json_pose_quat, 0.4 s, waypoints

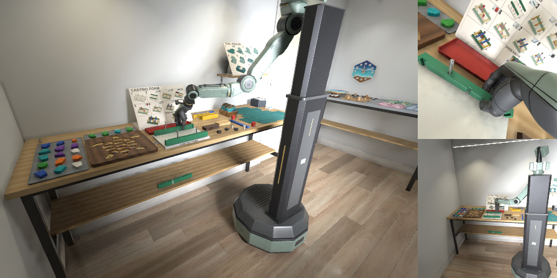R 374 584 40, -12 6 -99, 99 4 -12, 21, tips 20 33 148, 31 73 150, 8 73 149, -13 51 68. Base. Camera -779 1112 488, 77 -50 -39, -54 -84 1
{"arm": {"position": [0.374, 0.584, 0.040], "rotation": [0.063, -0.692, -0.719, 0.022], "gripper": 0.021, "thumb": [0.020, 0.033, 0.148], "index": [0.031, 0.073, 0.150], "middle": [0.008, 0.073, 0.149], "ring": [-0.013, 0.051, 0.068]}, "base": [0.000, 0.000, 0.000]}

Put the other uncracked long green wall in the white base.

{"arm": {"position": [0.374, 0.585, 0.064], "gripper": 0.034, "thumb": [0.020, 0.030, 0.148], "index": [0.031, 0.081, 0.150], "middle": [0.008, 0.081, 0.149], "ring": [-0.013, 0.048, 0.076]}}
